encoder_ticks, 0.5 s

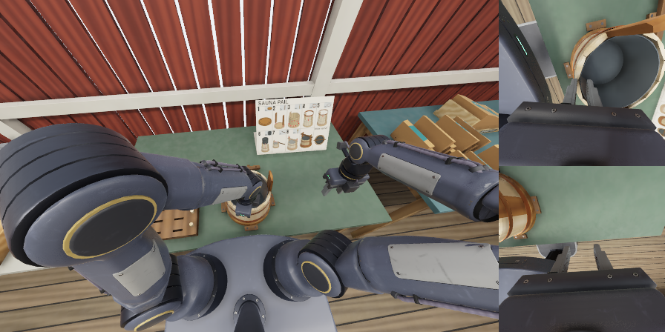R joints -27 -12 -42 128 -31 60 1, 267 -336 238, -1 1 -100, 0 -100 -1, 45. L joints -71 36 -24 124 -5 34 127, 276 -29 171, 10 -1 -100, 95 -28 10, 18. Torso joints 528. Base. Camera 43 -11 771, 57 -7 -82, -13 -99 0
1744,1914,1576,3505,1690,2729,2063,45,1239,2462,1775,3455,1988,2434,3495,18,528,0,0,2048

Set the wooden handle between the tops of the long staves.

1744,1915,1576,3505,1690,2729,2063,45,1257,2381,1776,3419,1956,2537,3410,44,528,0,0,2048
